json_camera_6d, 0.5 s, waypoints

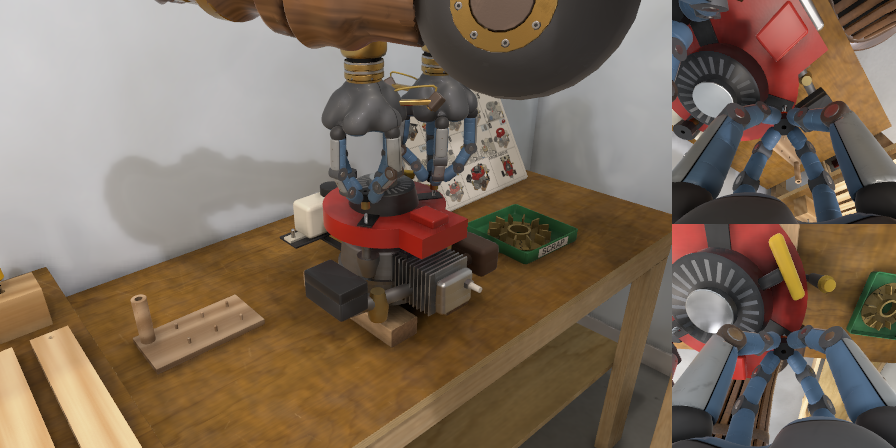R 179 -93 1019, 4 89 45, 100 -2 -5, 20, tips 0 -20 177, 20 0 177, 0 19 177, -20 -1 177. L 48 -56 923, 3 89 45, 68 30 -66, 19, tips 0 19 177, 19 0 178, 0 -19 177, -19 0 178. Base. Camera 1373, -4 -89 -45
{"right": {"position": [0.179, -0.093, 1.019], "rotation": [0.033, -0.451, 0.892, 0.999, -0.020, -0.047], "gripper": 0.020, "thumb": [0.000, -0.020, 0.177], "index": [0.020, 0.000, 0.177], "middle": [0.000, 0.019, 0.177], "ring": [-0.020, -0.001, 0.177]}, "left": {"position": [0.048, -0.056, 0.923], "rotation": [0.729, -0.327, 0.601, 0.683, 0.304, -0.664], "gripper": 0.019, "thumb": [0.000, 0.019, 0.177], "index": [0.019, 0.000, 0.178], "middle": [0.000, -0.019, 0.177], "ring": [-0.019, 0.000, 0.178]}, "base": [0.000, 0.000, 0.000]}

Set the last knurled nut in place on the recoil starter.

{"right": {"position": [0.179, -0.093, 1.018], "rotation": [0.033, -0.451, 0.892, 0.999, -0.020, -0.047], "gripper": 0.004, "thumb": [0.001, 0.002, 0.163], "index": [-0.012, 0.003, 0.156], "middle": [0.000, -0.017, 0.151], "ring": [0.010, -0.003, 0.157]}, "left": {"position": [0.049, -0.046, 0.927], "rotation": [0.730, -0.328, 0.600, 0.683, 0.304, -0.665], "gripper": 0.004, "thumb": [-0.001, -0.003, 0.163], "index": [-0.015, 0.002, 0.154], "middle": [0.002, 0.014, 0.154], "ring": [0.015, -0.003, 0.153]}, "base": [0.000, 0.000, 0.000]}
